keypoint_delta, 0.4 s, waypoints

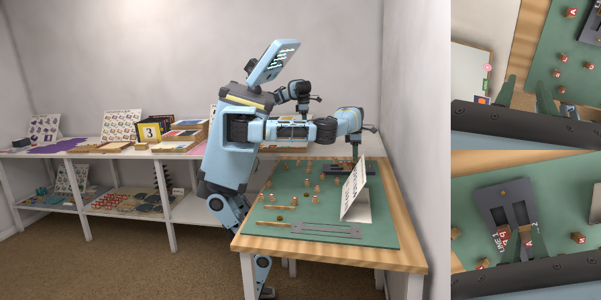R 575 544 1442, -3 99 -13, -30 -14 -95, 19. L 406 421 1734, 0 100 -1, -30 -1 -96, 36. Base. Camera 633, -3 29 96, 99 11 0

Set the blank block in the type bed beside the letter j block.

R502501499495497483506502518 L500500500 B500500500
